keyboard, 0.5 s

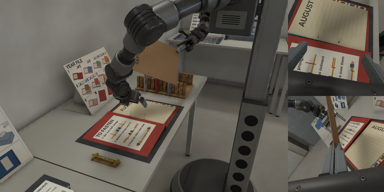R 192 381 1379, -63 27 -73, -55 50 66, 0. L -44 544 1068, 28 71 65, 92 0 -40, 110. Base. Camera 690, 0 43 90, 100 -1 0

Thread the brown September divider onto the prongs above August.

R> a7 f24 s68 k13 e13 l9 x1
